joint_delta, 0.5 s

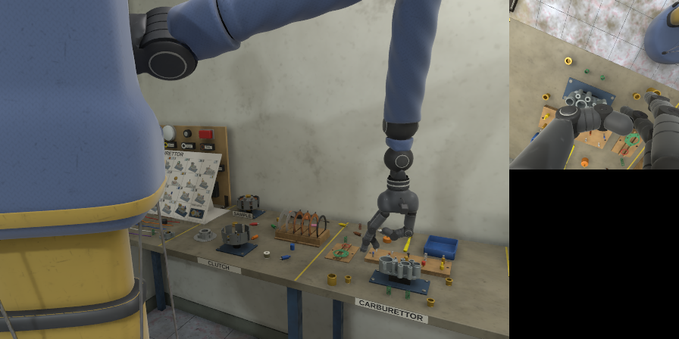R joints 49 117 -108 110 -31 -2 7, 121 -847 153, 2 -4 -100, 29 96 -3, 22, tips 0 32 125, 15 95 176, -15 58 178. Torso joints 930. Base. Camera -859 -368 632, 97 -7 -22, -8 -100 -4

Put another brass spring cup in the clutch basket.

R451462581508479502208501t500499498i500499500m500500500 B500500500
